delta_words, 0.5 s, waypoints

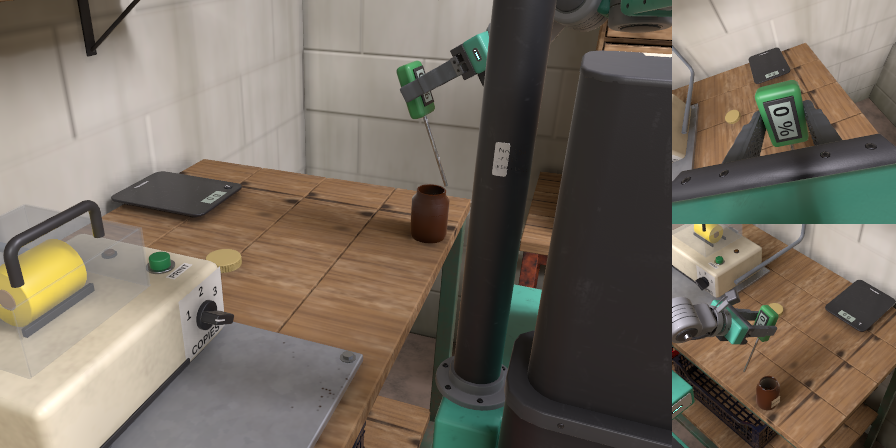R 130 225 953, -71 55 44, 53 0 85, 51. Camera 503, 0 44 90, 100 0 0

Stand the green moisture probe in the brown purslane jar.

R right 28 up 5 away 33 tipaway 9 tipleft 15 close 10
